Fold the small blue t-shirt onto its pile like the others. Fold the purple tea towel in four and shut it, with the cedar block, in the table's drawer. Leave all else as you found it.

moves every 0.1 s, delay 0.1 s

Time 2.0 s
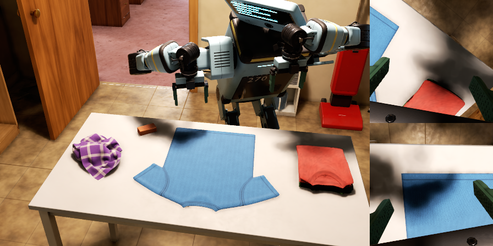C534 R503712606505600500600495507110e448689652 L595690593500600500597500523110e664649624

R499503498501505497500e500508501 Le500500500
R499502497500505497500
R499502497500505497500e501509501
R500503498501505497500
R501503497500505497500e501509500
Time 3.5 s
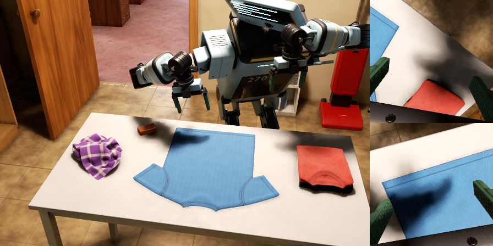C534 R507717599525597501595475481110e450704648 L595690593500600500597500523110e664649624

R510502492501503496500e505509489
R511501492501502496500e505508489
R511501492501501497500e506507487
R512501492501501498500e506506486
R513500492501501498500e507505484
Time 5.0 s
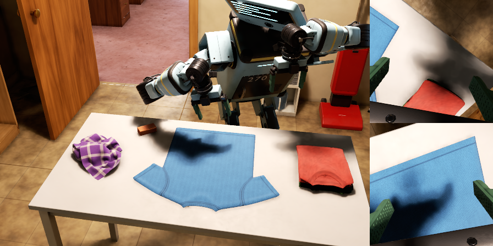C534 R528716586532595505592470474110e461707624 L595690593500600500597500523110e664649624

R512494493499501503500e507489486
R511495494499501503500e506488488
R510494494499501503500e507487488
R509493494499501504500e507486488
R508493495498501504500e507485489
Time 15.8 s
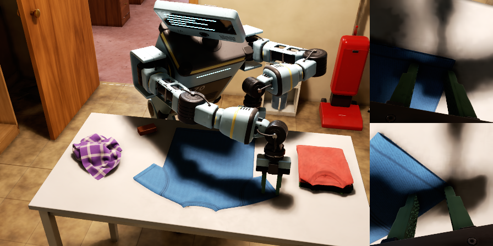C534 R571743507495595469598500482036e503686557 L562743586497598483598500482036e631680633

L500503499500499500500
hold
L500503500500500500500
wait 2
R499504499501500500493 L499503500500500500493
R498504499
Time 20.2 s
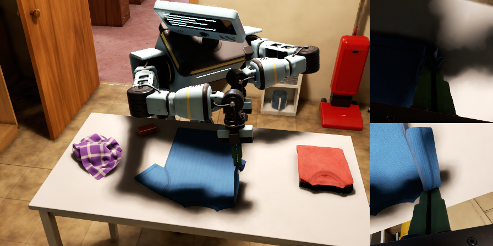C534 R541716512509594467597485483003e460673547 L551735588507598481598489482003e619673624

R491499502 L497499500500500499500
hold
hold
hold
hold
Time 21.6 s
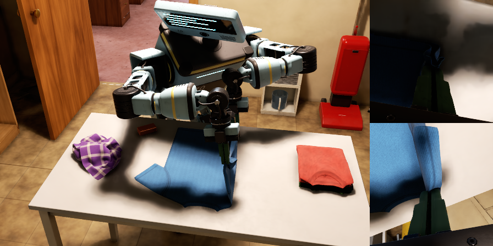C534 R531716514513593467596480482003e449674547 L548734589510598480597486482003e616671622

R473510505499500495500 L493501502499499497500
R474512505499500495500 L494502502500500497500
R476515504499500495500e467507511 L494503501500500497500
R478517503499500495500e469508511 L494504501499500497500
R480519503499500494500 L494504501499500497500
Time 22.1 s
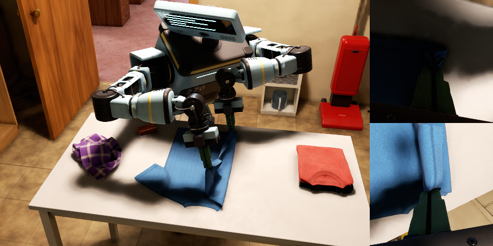C534 R517723517522591465594471483003e430679551 L544735590515597480597481483003e611670619

R482521503499500494500 L495505501500500497500
R483524503499500494500 L495506501500500497500
R486526502499500494500 L496507501499500497500
R490522502499500495500 L496506501499500497500
R493516501499500497500 L497504500
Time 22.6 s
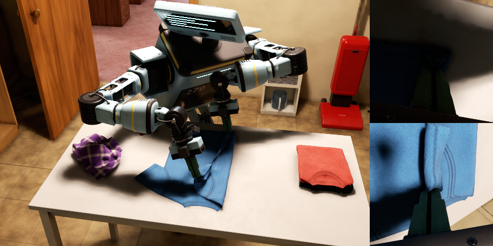C534 R508735518532587463590460484003e416686558 L542738590521595478595475483003e605671616

R496509501500500498500 L499502500500500499500
hold
hold
hold
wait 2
R499499499500500501511 L498500500500500500511
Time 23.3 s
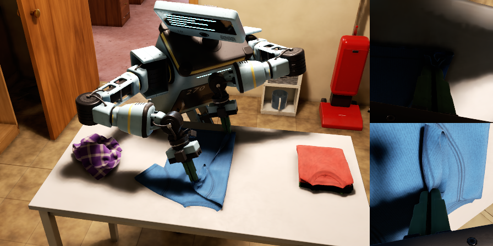C534 R506738519534586463589458484003e413688560 L541739590522595478595474483003e603671616

R498499500500500502522 L497500500500499501522
R498499500 L496500501
R497499500500500501512 L497500501501500502511
R497499500500500502500 L496500500
R498499500 L497500500500500501500
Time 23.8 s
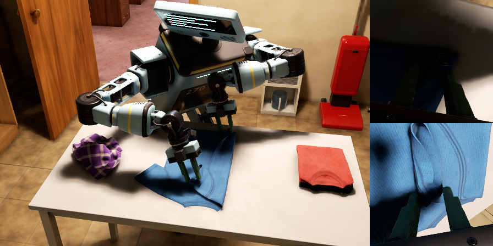C534 R505738519532587463590460484036e413688560 L540739591520596479596476484036e603671615

R499500500 L498500500500500501500
hold
hold
hold
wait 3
R498501502500500504500 L499501502500500502500
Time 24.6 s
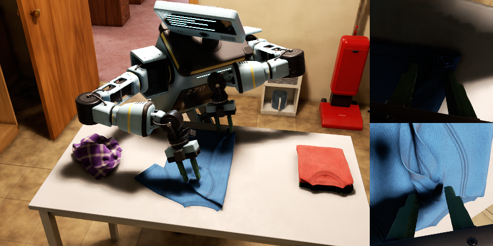C534 R505738519531588463591461484036e413688560 L539739590519596479596477484036e603672615

R497503504501500509500 L498502503501500505500
R497504505502500513500 L496502503502501508500
R495504505503500514500 L495502503502501509500
R493502505503500511500 L493502504501500507500
R491501504502500507500e504494498 L491501504500500505500
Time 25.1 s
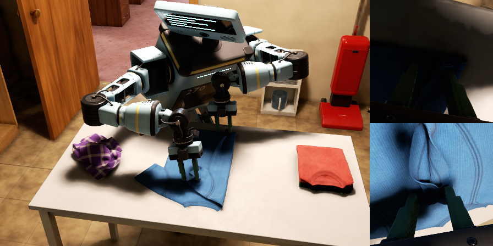C534 R503739521514593466596479483036e418687557 L537739592508598481598489483036e607675617

R488501504501500505500 L489501503501500504500
R486501503501500505500 L487501502501500504500
R484501502501500506500 L486501502501500503500e492500496
R483501502501500506500 L486500502500500503500
R484500502501500505500 L487500502500500503500
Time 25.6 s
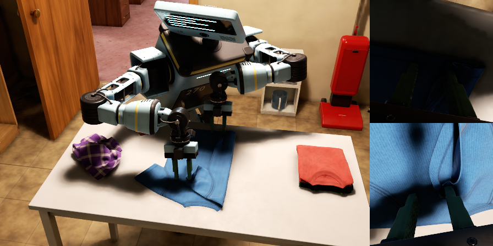C534 R495740522504595468598490483036e417686557 L530740593501598482598496482036e606677615

R485499502501500504500 L488500502501500504500
R486499502501501503500 L490499501501500503500
R488498502500500503500 L492498501500500502500
R488496502500500502500 L492497502500500502500
R488495503500500502500 L493496502501500502500
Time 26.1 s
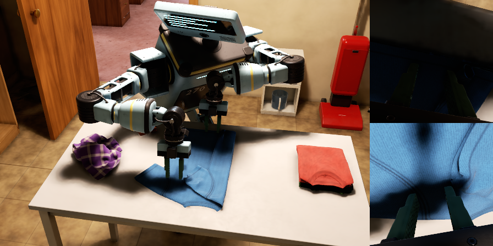C534 R487739524498595469598497483036e414686560 L524739594496598483598501483036e603678614

R488493503501500502500 L494494501501500502500
R489492502501500502500 L494494501500500502500
R491493501 L495495501
R494496501500500501500 L497496500500500501500
R497498501e499496501
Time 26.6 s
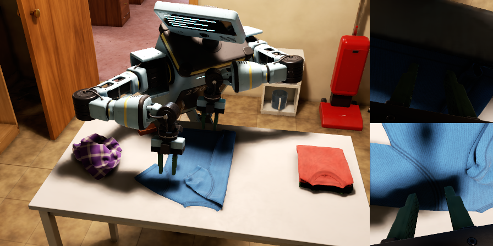C534 R482735525495595469598500482036e410685563 L521736595493598484598505483036e602678614

L500500500
hold
hold
hold
B497496500
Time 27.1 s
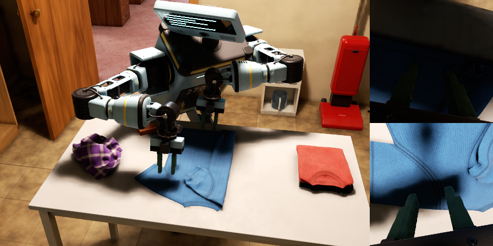C534 R481735525494595469598500483036e409684563 L521736595492598484598505483036e602677614

B492489500
B486481501
B481475501
B477471501
B476469501
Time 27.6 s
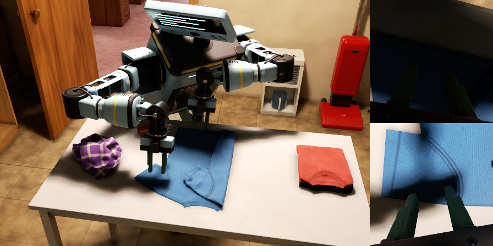C534 R471735526494595469598500483036e401684564 L510736596492598484598505483036e593677615

B477469501
B479471501
B483477501
B487483501
B493491501
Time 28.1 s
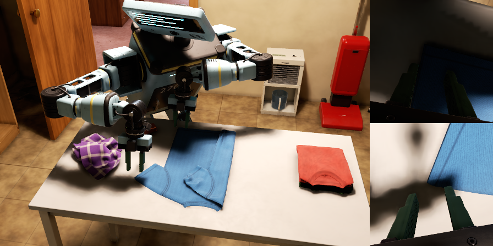C534 R452735529495595469599500483036e381684566 L491736599492598484598505483036e573677618

hold
hold
hold
hold
hold
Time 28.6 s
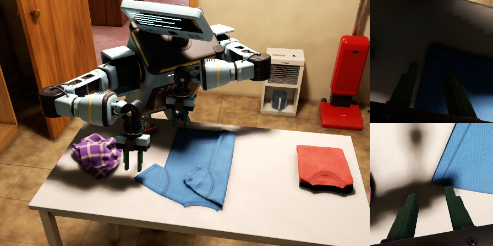C534 R451735529495595469599500483036e379684566 L491736599492598484598505483036e571677619

hold
hold
R505505499500500500497 L501504500500500499497
R509509499500500500494 L503507501500500498494
R511511498 L504509501500500498500
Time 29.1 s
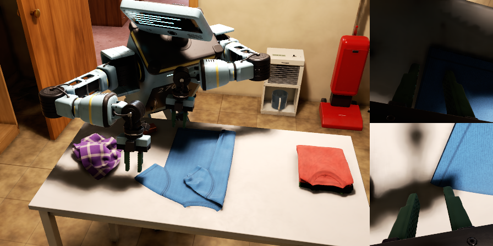C534 R452736529495595469599500483030e379684566 L491737599493598484599504483030e571677618

R510510498 L503509501499501498500
R510511499 L503509501499501498500
R510510499500501500500 L503508501500500498500
R506506499 L502504500500500499500
R502502499500500500497 L501501500500500499497
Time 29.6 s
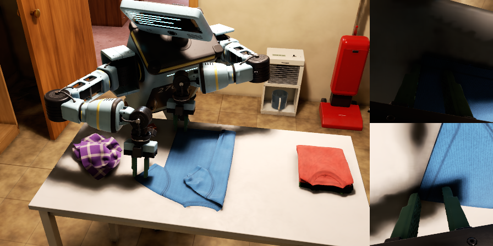C534 R458742528494595469598500483030e385686562 L492742600497599483598500483030e570679618

hold
L500500500500500500500
hold
hold
hold
hold
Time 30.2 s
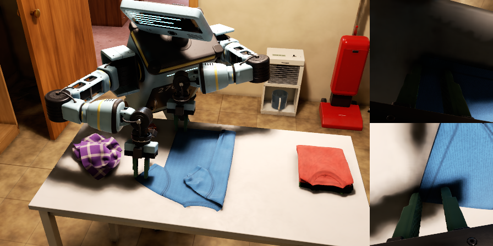C534 R458742528494595469598500483027e385686562 L492742600497598483598500482027e570679618

R502501499 L500501500
R503502499 L500502500
R503503499 L500503499
R501503499 L499503499
R500503499 L500503499
hold
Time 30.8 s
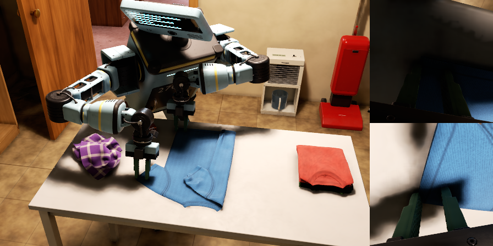C534 R459743527494595469598500483027e386686561 L492742600497598483598500483027e570679618

R500503499
R500504499500500500494 L500503500500500500494
R501503499 L501503499
R502503499501500500490 L502503499500500500496
R503503499 L503503499
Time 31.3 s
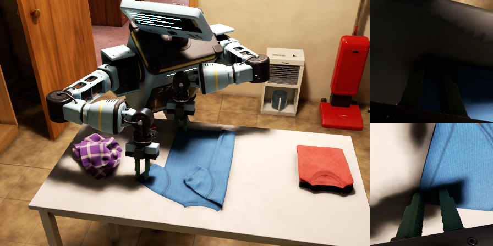C534 R459743527494595469598500483018e386686561 L493743600497598483598500483018e570679618

R503503499500500499495 L503502499500500500494
R502504499 L503503499
R502504499500500500496 L503503499500500500497
R503503499 L504503499
R503503499500500500497 L503503499500500500497
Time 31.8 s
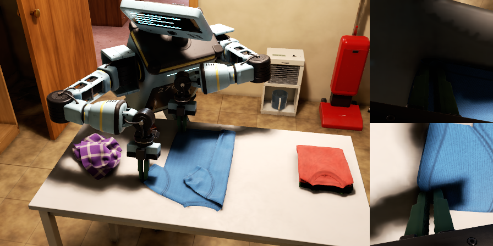C534 R460743527495595469598500483008e387686561 L494742599497598483598500483008e571679618

R503504499 L503503499
R502504499 L503503499
R503503499501500500500 L504503499
R503504499
hold
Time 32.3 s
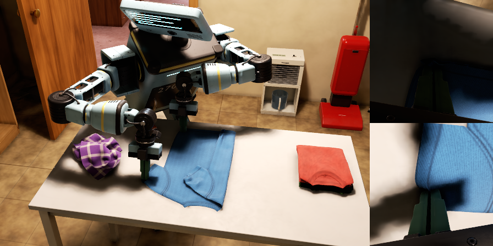C534 R462743527495595469598500483002e389686560 L495742599497598482598500483001e573679619

L502503500
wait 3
R502497500500500501500 L502500499501500501500
R503492500501500502500 L504497499501500503500
R503487500501500502500 L504494499501500503500
R503486500500500502500 L503493500501501503500
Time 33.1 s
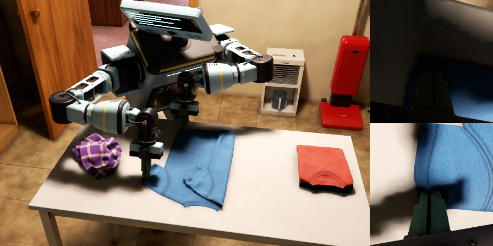C534 R463741526493595470598501483002e390686559 L496742599495598483598502483001e575680620

R503486500500500503500 L502492499501500503500
R503487500 L502493499501500503500
R501492500 L502496499
R500497500500500501500
hold
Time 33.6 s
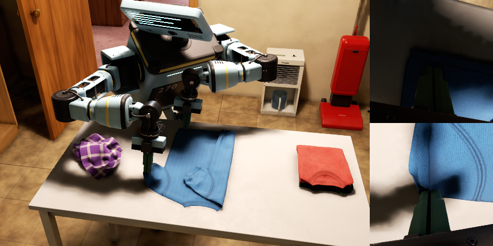C534 R464735526490595470598505483002e393683558 L498738598490598485598507482001e579680622

hold
L497500500499500499512
L494501500499500498532
L493502500499500496500
L494503500499500495513
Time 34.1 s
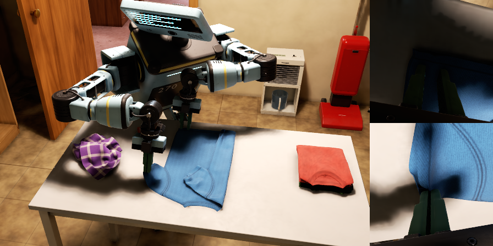C534 R464734526489595470598506483002e393683557 L496739599492598484598505482025e577679621

L495505500
L496506500499499498500
L498506500
L499505500500500500500
L499503501
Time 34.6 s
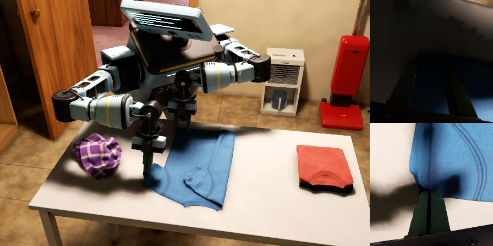C534 R464734526489595470598506483002e393683557 L494741598497598482599500483038e571679619

hold
hold
hold
L500501499
L500502499
L500503500
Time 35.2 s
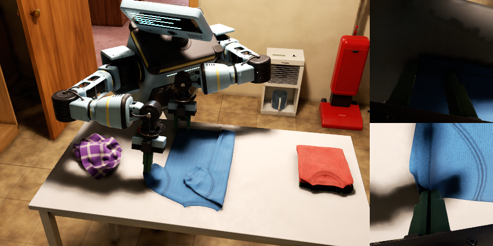C534 R464734526489595470598506483002e393683558 L494742598497598483599500483038e571680619

L500503500
L500503500
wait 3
L501503499500500500493
L502502499
L502502500500500500496
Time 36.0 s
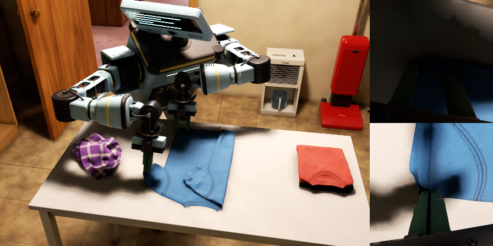C534 R464734526489595470598506483002e393683557 L494743598497598483599500483031e571680618

L503503499
L503503499500500501495
L504503499
L503503500500500500495
L503503499
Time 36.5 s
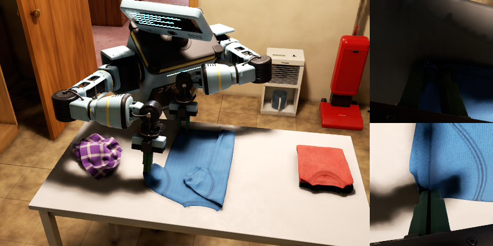C534 R464734526489595470598506483002e393683558 L495743598497598482598500483022e573680619

L503503499501500500496
L504503499
L504503500500500500496
L504503500
L503503500500500500497
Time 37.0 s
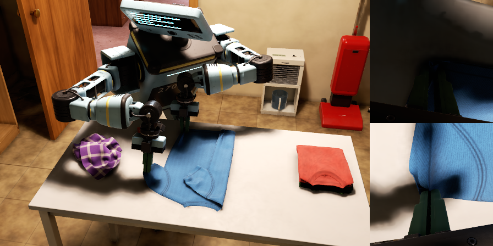C534 R464734526489595470598506483002e393683558 L496743598497598483599500483009e574680620

L504503499
L504503499
L504503500
L503503500
hold
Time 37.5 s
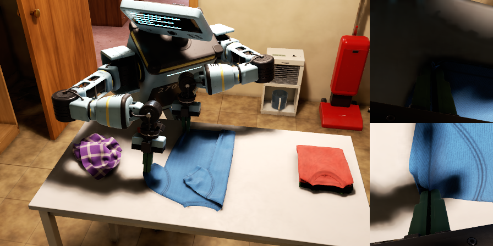C534 R464734526489595470598506483002e393683558 L498743598497598482599500483005e575680620

hold
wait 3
R503493499501500501500 L502500500501500501500
R507486499501500502500 L502497500501500503500
R512480498501500503500 L502494500501500504500
R515477498501500504500 L502492500501500505500
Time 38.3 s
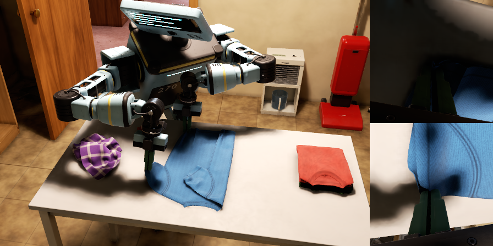C534 R466731526487595471598508483002e395682557 L499742598494598483598503483004e577681621

R518478497501500505500e527485492 L503491500501500506500
R521481496501500505500e530486492 L504492500501500506500
R523483496501500505500e532486493 L505493499501500505500
R525486496501499505500e533484495 L505494499501500505500
R526489496501499506500e535478498 L505495499501500506500
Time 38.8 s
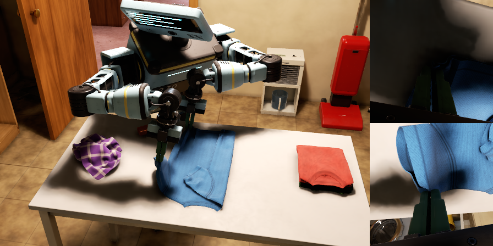C534 R477720524479594473597517483002e410675552 L501737597484598485598513483004e583682624

R527491496501500506500e538477500 L506496499501500506500
R528493495501500505500e537483501 L507497499501501506500
R528498495501500506500e539492501 L507498499501501506500
R527501495501500506500e541492503 L507498498501500506500
R528503495501500506500e541491506 L506498498501500507500
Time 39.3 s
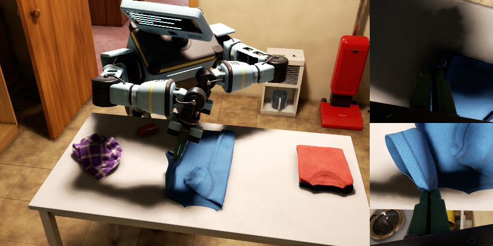C534 R492716522468591475594529483002e431666552 L504735597473595487595524483004e591685629

R527505495500500506500e540498506 L507500499502500507500
R526508495501500505500 L507501499501500506500
R524513495501500505500 L506502498501500506500
R523515496501499505500 L506502499501500506500
R521518496501499506500 L506503499501500507500
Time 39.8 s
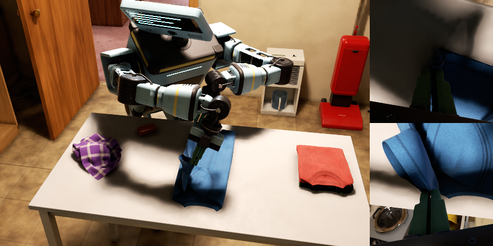C534 R506721519458588477591539484002e453666555 L508736596462592489592536484004e597690635

R519521496500500506500 L506504499501500507500
R516525497500500505500 L505506499502500507500
R513527498501500505500 L504506499502500506500
R508523498501500504500 L503505499501500505500
R505517499500500503500 L502504500500500504500
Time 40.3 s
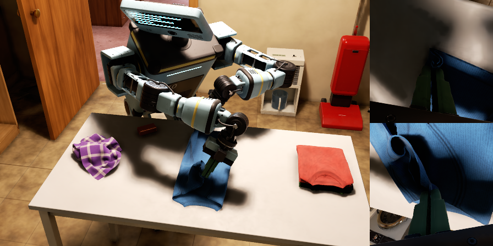C534 R515733518449583478586548485002e471677561 L510738595451587492587548485004e602697641

R502509499 L501502500
hold
hold
hold
hold
R504500499 L501500500501500501500
